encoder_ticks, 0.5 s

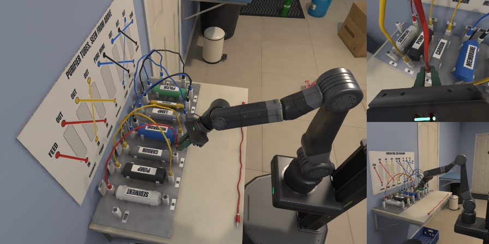R joints -8 20 86 25 34 -37, 626 72 131, 62 33 -72, 47 -88 0, 14. Torso joints 325. Base. Camera 517 608 999, 11 -60 -79, -99 -17 0
1959,2274,3031,2338,2432,1633,14,325,0,0,2048

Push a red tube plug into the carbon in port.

1962,2296,3025,2362,2415,1610,0,325,0,0,2048
